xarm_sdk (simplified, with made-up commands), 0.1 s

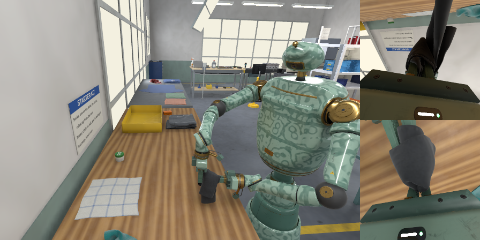R 547 2 920, 3 7 -100, 43 90 8, 7. L 501 17 929, 90 -44 2, 42 86 30, 12. Base. Camera 911 684 1518, -33 -87 -36, -94 34 2
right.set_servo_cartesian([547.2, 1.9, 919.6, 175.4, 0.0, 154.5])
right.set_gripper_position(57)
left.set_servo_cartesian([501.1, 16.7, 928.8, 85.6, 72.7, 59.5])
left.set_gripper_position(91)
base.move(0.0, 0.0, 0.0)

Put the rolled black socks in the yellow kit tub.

right.set_servo_cartesian([547.4, 1.7, 919.6, 175.3, -0.1, 154.6])
right.set_gripper_position(46)
left.set_servo_cartesian([497.6, 18.1, 928.3, 85.5, 72.7, 59.4])
left.set_gripper_position(92)
base.move(-0.2, 0.0, 0.0)
